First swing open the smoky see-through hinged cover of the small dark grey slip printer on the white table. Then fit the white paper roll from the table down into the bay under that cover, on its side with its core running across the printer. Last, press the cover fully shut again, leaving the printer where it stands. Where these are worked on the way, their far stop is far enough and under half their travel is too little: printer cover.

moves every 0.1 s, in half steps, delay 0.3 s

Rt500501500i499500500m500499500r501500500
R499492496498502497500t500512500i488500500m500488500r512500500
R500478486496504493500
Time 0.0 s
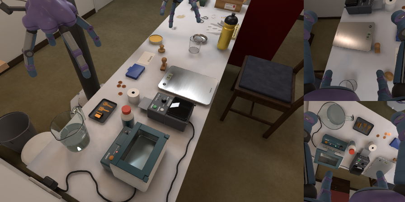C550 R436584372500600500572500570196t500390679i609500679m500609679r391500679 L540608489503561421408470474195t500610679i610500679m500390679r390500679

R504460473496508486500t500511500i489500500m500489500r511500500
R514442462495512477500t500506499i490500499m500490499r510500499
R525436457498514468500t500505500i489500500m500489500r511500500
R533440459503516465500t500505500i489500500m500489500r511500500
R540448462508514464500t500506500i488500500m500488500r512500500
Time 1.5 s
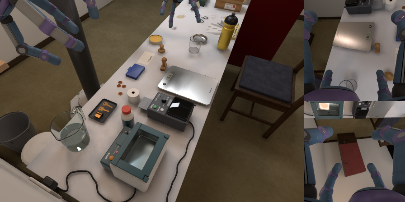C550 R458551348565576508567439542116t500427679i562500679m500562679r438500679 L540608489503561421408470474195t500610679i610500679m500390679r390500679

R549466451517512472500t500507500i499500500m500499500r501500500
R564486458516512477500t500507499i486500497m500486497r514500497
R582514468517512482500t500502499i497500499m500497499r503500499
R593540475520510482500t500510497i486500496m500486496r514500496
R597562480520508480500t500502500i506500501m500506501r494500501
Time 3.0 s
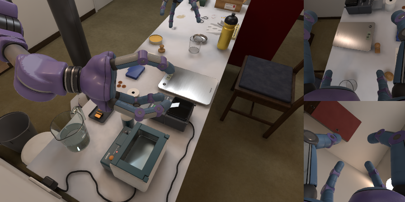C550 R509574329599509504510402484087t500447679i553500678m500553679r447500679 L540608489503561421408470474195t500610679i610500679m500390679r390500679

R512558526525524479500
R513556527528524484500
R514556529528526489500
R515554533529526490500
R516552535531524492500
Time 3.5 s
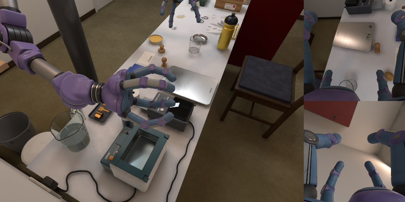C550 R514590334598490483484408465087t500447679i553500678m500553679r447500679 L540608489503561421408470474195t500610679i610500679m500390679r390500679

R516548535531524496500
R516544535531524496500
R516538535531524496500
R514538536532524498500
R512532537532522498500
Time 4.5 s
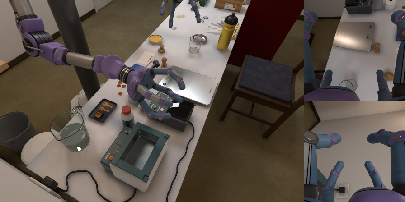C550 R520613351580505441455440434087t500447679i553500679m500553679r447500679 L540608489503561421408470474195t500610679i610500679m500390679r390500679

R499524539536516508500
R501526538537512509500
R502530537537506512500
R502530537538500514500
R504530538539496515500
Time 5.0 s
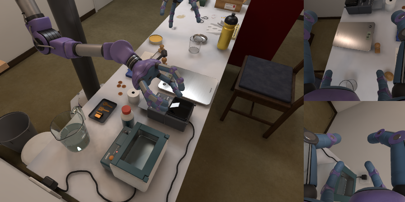C550 R520620360569528433445461426087t500447679i553500679m500553679r447500679 L540608489503561421408470474195t500610679i610500679m500390679r390500679

R505528537537494516500
R507530536536492515500
R506530534536492515500
R504528531535492518500
R502524525533494517500
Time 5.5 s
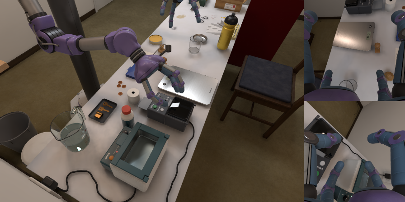C550 R521629371564556448449481416087t500447679i553500679m500553679r447500679 L540608489503561421408470474195t500610679i610500679m500390679r390500679

R500518519528496513500
R500512512517498508500
R499506506508498505500
hold
hold
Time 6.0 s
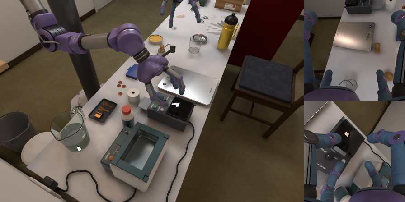C550 R521637379558575470455499411087t500447679i553500679m500553679r447500679 L540608489503561421408470474195t500610679i610500679m500390679r390500679

hold
R505516497498500497500
R510534493496500491500
R514546493
R518544491497500495500
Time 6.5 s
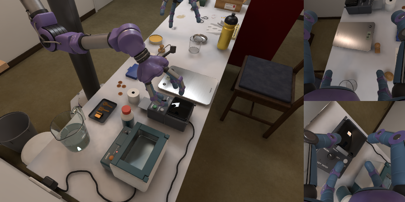C550 R521637379558576471456500410087t500447679i553500679m500553679r447500679 L540608489503561421408470474195t500610679i610500679m500390679r390500679

R520532490
R520516490
R513504494497500492500
R503502498494500487500
R494498502491500482500
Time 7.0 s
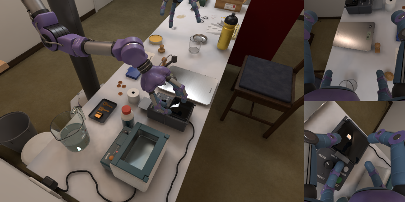C550 R525647377561573470456500410087t500447679i553500679m500553679r447500679 L540608489503561421408470474195t500610679i610500679m500390679r390500679

R491498504489500479500
R489496505487500477500
R489496505489500476500
R489498505488500474500r499500500
R489500505488500474500
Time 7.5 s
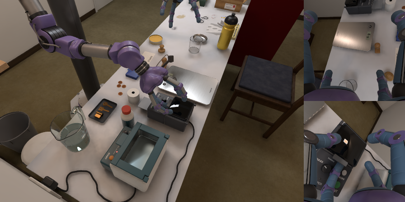C550 R526646377570562465456500410087t500447679i553500679m500553679r447500679 L540608490503561421408470474195t500610679i610500679m500390679r390500679

R489502505489500476500r501500499
R492506503490500480500r503500498
R494508502493500486500
hold
hold
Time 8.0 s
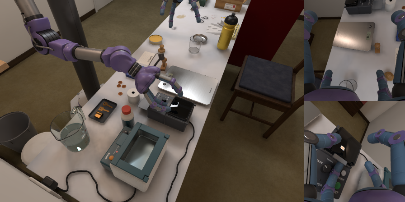C550 R523643378580546461456500410087t500447679i553500679m500553679r447500679 L540608490503561421408470474195t500610679i610500679m500390679r390500679

Rr496500500
Rr495500500
hold
Rr493500501
R500502500r492500501
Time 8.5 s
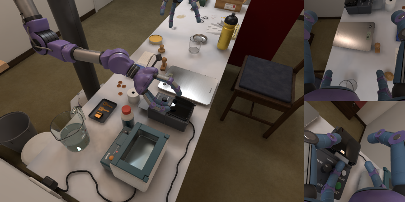C550 R523643378582541460456500410087t500447679i553500679m500553679r451500678 L540608490503561421408470474195t500610679i610500679m500390679r390500679

R503490501r492500502
R509474499499500503500r491500502
R517454496501500504500
R526440492503500505500
R535436487503500505500r503500499
R543440482503500505500r505500499
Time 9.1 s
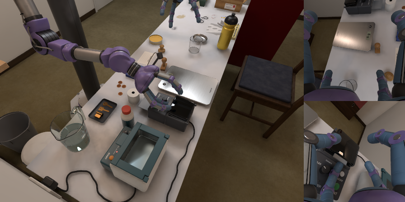C550 R524640378581542460456500410087t500447679i553500679m500553679r442500680 L540608489503561421408470474195t500610679i610500679m500390679r390500679

R551448479503500505500r505500499
R557456477503500505500r504500500
R563464476502500506500r503500500
R565474472r501500500
R567484471502500503500
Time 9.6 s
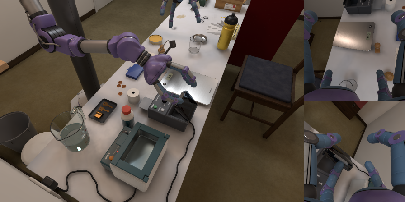C550 R535625374579547461456500410087t500447679i553500679m500553679r445500679 L540608489503561421408470474195t500610679i610500679m500390679r390500679

R565494472
R554500477
R538506482
R520504490
hold
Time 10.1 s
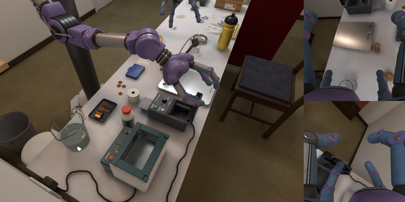C550 R552620366578550462456500410087t500447679i553500679m500553679r447500679 L540608489503562421408470474195t500610679i610500679m500390679r390500679

hold
R500500500
hold
R491500504501500502500
R474498515502502503500
R449504528504504507500
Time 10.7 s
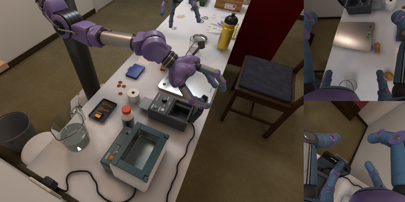C550 R556621364578550462456500410087t500447679i553500679m500553679r447500679 L540608489503561421408470474195t500610679i610500679m500390679r390500679

R427512545508506512500
R415520556510506515500
R412528562512508518500
R412536562513510520500
R415538563514510522500
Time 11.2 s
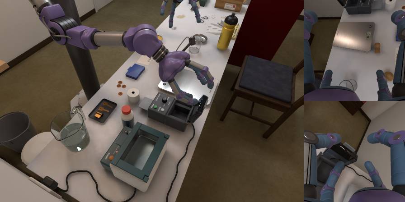C550 R544622372573556462453501412087t500447679i553500679m500553679r447500679 L540608489502561421408470474195t500610679i610500679m500390679r390500679

R415538563514510522500
R413538561514510522500
R412540562514508522500
R415538563514508522500
R415538563515510523500
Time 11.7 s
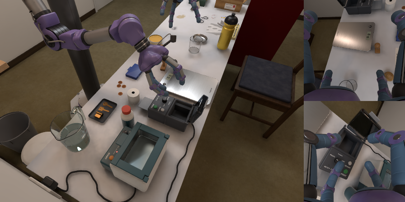C550 R520631388559572463445502416087t500447679i553500679m500553679r447500679 L540608489502561421408470474195t500610679i610500679m500390679r390500679

R415540563515510523500
R415542560514510522500
R420546560514510522500
R437546546512508518500
R461542528509506513500
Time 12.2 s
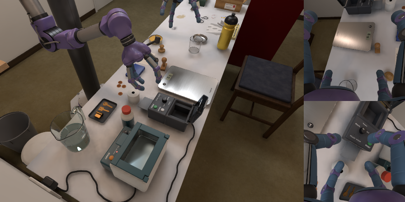C550 R497641405542585469438501421087t500447679i553500679m500553679r447500679 L540608489502561421408470474195t500610679i610500679m500390679r390500679

R483530514
R494516506
R498504501501500502500
hold
hold
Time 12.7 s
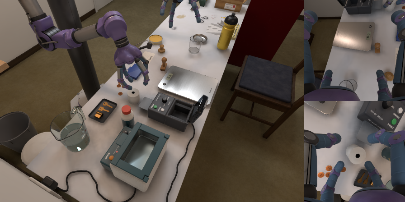C550 R485651413531591473434500425087t500447679i553500679m500553679r447500679 L540608489503561421408470474195t500610679i610500679m500390679r390500679

R497512499
R496526498
R494538499
R494540499
R496534498
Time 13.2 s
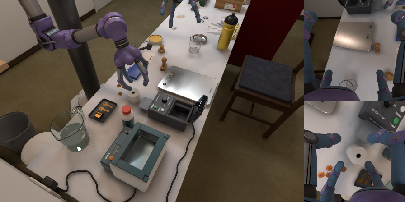C550 R484653413531591473434500425087t500447679i553500679m500553679r447500679 L540608489503561421408470474195t500610679i610500679m500390679r390500679

R498524497
R497512495
R493510493
R487508484m499503502
R481508479m498505503
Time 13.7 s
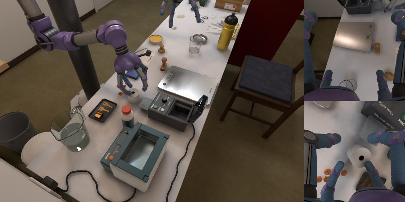C550 R483660413530591472434499425086t500447679i553500679m501552677r447500679 L540608490503561421408470474195t500610679i610500679m500390679r390500679

R480512477m497508503
R479516478m496508503
R480518480m495506502
R481520479m494501501
R484518479
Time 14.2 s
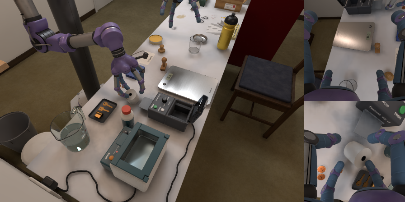C550 R480661408530591472434499425088t500447679i553500679m503554678r447500679 L540608489503561421408470474195t500610679i610500679m500390679r390500679

R484518482m498498500
R485518484m500497500
R486516485m502496499
R486506483m502496499
R484496482m502497499
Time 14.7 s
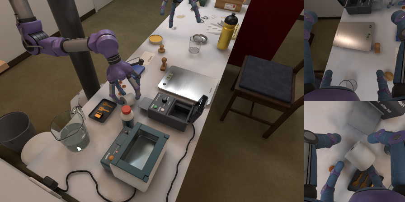C550 R475666403531591473434500425092t500447679i553500679m497558680r447500679 L540608489503561421408470474195t500610679i610500679m500390679r390500679

R485488484
R488488486
R495492492
hold
hold
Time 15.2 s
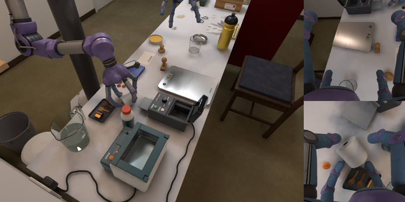C550 R471666399531591473434500425088t500447679i553500679m500554679r447500679 L540608489503561421408470474195t500610679i610500679m500390679r390500679

hold
R499498503500504500500t500512500i489500500m500488500r512500500
R497498507500510500500
R497498514500518500500t500512500i489500500m500488500r512500500
R498500518500524500500t500512500i488500500m500487500r512500500
R498498516500522500500t500501500i499500500m500498500r501500500
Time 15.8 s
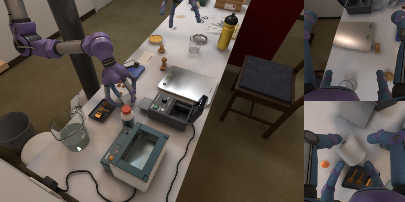C550 R471665398530591473433500426078t500452679i549500679m500549679r451500679 L540608489503561421408470474195t500610679i610500679m500390679r390500679

R498498511500516500500t500507497i490500497m500489496r510500496
Rt500513493i480500491m500479490r520500490
Rt500525488i466500482m500465481r535500482
R500500500t500525488i471500484m500466482r529500485
Ri476500487r524500488
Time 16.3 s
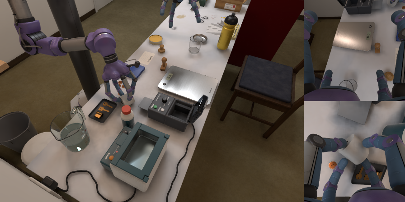C550 R470665402526591468421501438054t500463678i537500677m500537678r464500677 L540608489503561421408470474195t500610679i610500679m500390679r390500679

Ri475500487r524499488
hold
hold
R500482500
R502462499501498502500
R514432493501492502500
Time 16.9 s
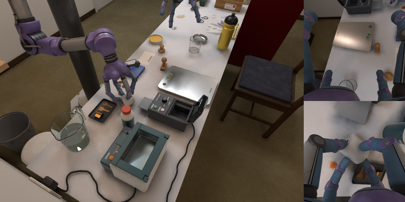C550 R470665402525591468421500438051t500465678i529500675m500535678r471501675 L540608489503561421408470474195t500610679i610500679m500390679r390500679

R530414488501488502500
R553416479501484502500
R574434471502480503500
R591456464502478503500
R597470463501478502500i475499485m501466481
